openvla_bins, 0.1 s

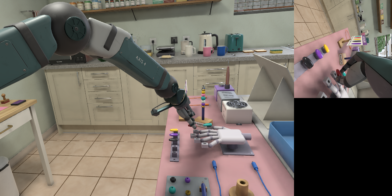R 181 100 819, 54 82 19, 18 -34 92, 4, tips 15 33 124, 16 59 126, 7 45 63. Base. Camera 452, -7 -94 -32

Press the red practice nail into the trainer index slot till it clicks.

130 130 130 128 128 128 0 128 128 128 128 128 128 128 128 128 128 128 128
